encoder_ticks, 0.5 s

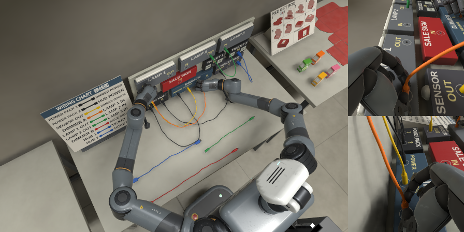R joints 35 57 -62 66 14 26 3, 710 -307 43, 79 4 -61, 20 92 32, 0, tips 16 33 107, 25 55 109, 6 45 63, -14 43 57. L joints 74 51 -84 79 -7 6 46, 746 22 256, 77 -17 -61, -4 95 -31, 0, tips 14 -35 107, 25 -55 110, 6 -45 64, -14 -42 56. Torso joints 642. Base. Camera 162 286 1279, 34 -26 -90, -60 -80 0
2444,2702,1338,2795,2209,2348,2077,0,16,33,107,25,55,109,6,45,63,-14,43,57,2891,2634,1095,2946,1965,2113,2574,0,14,-35,107,25,-55,110,6,-45,64,-14,-42,56,642,0,0,2048

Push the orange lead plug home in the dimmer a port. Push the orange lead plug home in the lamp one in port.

2472,2709,1310,2799,2178,2305,2079,0,22,57,94,24,32,91,6,45,63,-13,43,57,2969,2632,1001,2935,1963,2107,2599,0,22,-58,94,23,-32,90,6,-45,64,-13,-42,57,642,0,0,2048
